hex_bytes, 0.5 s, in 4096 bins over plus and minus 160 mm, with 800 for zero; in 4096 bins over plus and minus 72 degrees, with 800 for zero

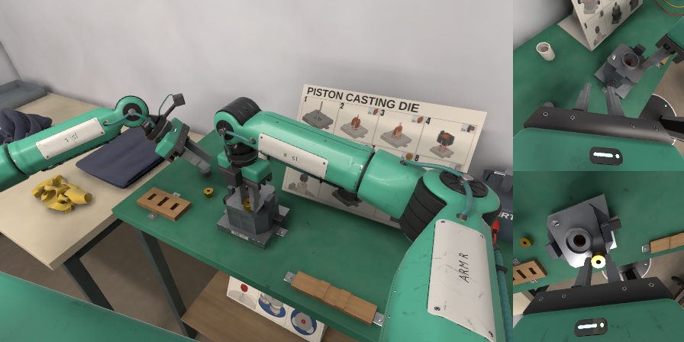R -61 501 536, -1 100 0, 77 0 -64, 25. L -173 472 667, 68 73 0, 0 0 -100, 30. Base. Camera 622, -5 61 79, 100 9 0

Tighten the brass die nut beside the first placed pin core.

8008068038047F9E78D44800800800800800800BA6800800800
